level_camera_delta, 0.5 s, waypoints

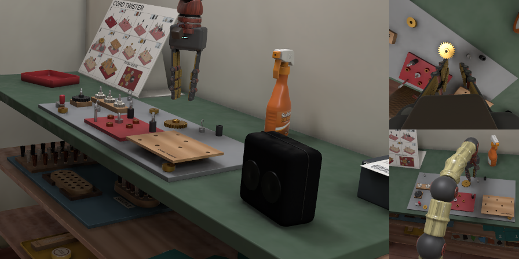R -8 316 1547, -1 100 0, 95 1 -32, 31. Base. Camera 435, 2 26 97, 100 -7 0

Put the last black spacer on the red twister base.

R597526467500505499500 B500500500
